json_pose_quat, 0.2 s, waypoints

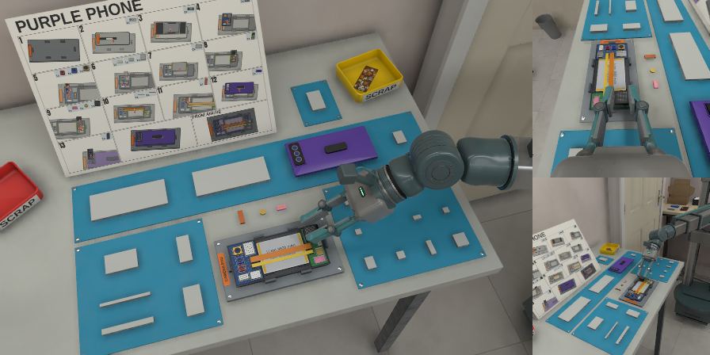R 866 -209 40, 82 0 -57, 0 -100 0, 23. Base. Camera 1011 147 813, -10 -52 -85, -97 24 -4
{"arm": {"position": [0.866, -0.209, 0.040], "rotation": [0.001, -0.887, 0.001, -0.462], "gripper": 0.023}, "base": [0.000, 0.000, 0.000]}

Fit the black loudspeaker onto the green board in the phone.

{"arm": {"position": [0.866, -0.209, 0.037], "rotation": [0.001, -0.887, 0.001, -0.461], "gripper": 0.015}}
